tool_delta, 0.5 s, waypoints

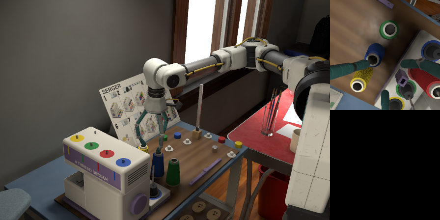R -9 719 1158, 0 100 0, -61 -1 -79, 63, tips 0 -38 200, 33 19 199, -32 19 199. Base. Camera 1668, 2 44 90, 100 -4 0

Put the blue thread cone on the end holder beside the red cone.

R497469538500500500501t500500500i500500500m500500500 B500500500
